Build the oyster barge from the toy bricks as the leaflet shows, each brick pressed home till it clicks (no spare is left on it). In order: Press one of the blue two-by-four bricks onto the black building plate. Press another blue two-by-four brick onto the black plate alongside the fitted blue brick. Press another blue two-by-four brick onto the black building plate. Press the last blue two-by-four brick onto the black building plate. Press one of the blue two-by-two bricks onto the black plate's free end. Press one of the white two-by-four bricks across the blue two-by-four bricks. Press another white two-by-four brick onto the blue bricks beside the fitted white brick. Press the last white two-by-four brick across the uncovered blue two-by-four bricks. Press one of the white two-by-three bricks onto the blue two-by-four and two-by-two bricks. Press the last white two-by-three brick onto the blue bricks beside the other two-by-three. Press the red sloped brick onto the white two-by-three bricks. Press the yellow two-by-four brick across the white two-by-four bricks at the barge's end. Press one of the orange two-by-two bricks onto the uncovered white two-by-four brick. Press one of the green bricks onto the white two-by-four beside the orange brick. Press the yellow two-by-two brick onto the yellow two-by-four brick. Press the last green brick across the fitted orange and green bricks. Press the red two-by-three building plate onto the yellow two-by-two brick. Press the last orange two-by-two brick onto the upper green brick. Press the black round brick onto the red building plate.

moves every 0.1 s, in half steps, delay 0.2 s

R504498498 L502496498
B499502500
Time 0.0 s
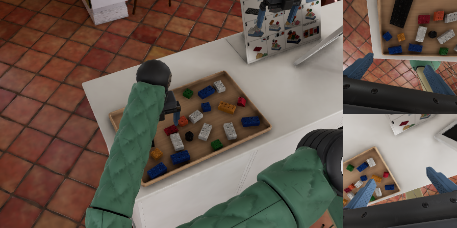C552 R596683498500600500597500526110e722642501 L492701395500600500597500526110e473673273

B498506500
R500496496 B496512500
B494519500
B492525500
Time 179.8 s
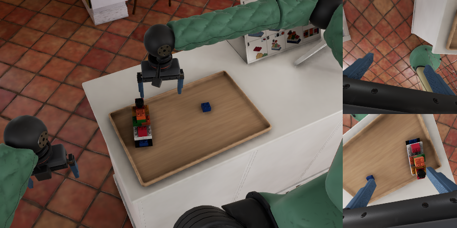C552 R495699427500600500401500485110e618638456 L425701351500600500596500526110e406673229

hold
hold
hold
hold
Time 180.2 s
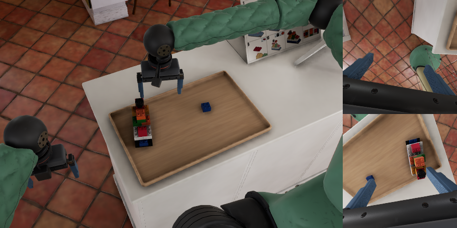C552 R495699427500600500401500486110e618638456 L425702351500600500597500526110e406673229

hold
hold
hold
hold
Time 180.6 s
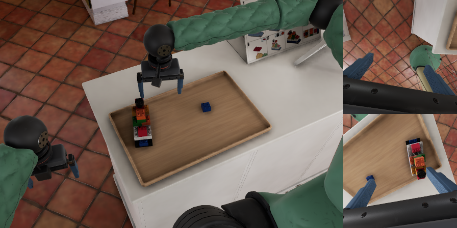C552 R495699427500600500401500486110e618638456 L425701351500600500597500526110e406673229

hold
hold
hold
hold
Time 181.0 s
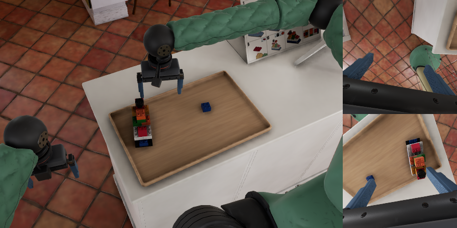C552 R495699427500600500401500486110e618638456 L425702351500600500597500526110e406673229

done
